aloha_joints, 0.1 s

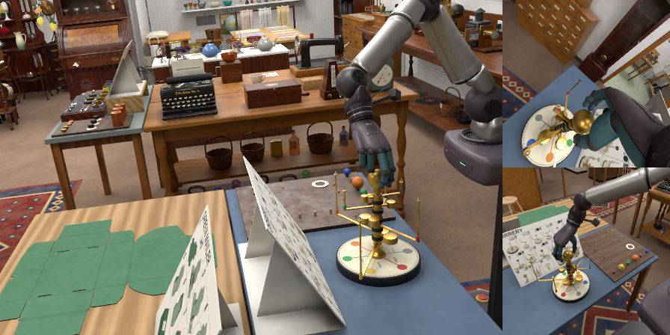R joints 5 33 40 91 17 52 -81, 458 297 240, 0 -2 -100, -18 98 -2, 58, tips 15 11 125, 24 83 125, 7 83 125, -10 40 66, -21 40 59. Torso joints 667. Base. Camera 773 1422 736, -1 -93 -36, -99 5 -9
[0.085, 0.578, 0.703, 1.580, 0.298, 0.908, -1.415, 0.60, 0.015, 0.011, 0.125, 0.024, 0.083, 0.125, 0.007, 0.083, 0.125, -0.010, 0.040, 0.066, -0.021, 0.040, 0.059, 0.667, 0.000, 0.000, 0.000]

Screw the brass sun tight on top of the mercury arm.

[0.017, 0.789, 0.780, 1.296, 0.109, 1.356, -1.778, 0.60, 0.015, 0.010, 0.125, 0.024, 0.083, 0.125, 0.007, 0.083, 0.125, -0.010, 0.040, 0.065, -0.022, 0.040, 0.059, 0.667, 0.000, 0.000, 0.000]
